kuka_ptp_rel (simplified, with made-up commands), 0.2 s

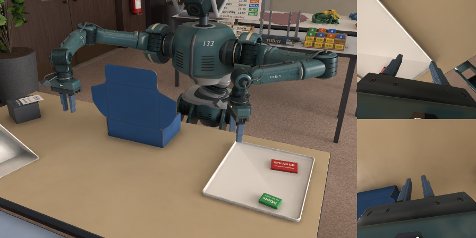R joints 110 56 -112 84 101 -86 23, 510 -367 133, 0 -1 -100, 4 -100 1, 26. L joints 108 69 -109 128 93 -83 2, 356 268 94, 2 -2 -100, -82 -57 0, 71. Torso joints 303. Base. Camera 1442 574 709, -80 -40 -45, -44 90 -1

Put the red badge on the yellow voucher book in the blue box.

R: PTP_REL {A1 0.18, A2 -0.03, A3 0.06, A4 -0.03, A5 0.07, A6 -0.22, A7 0.00}
L: PTP_REL {A1 3.52, A2 7.54, A3 -4.76, A4 -3.08, A5 -1.68, A6 -0.37, A7 -17.31}
SET_torso({t1 -1.7})
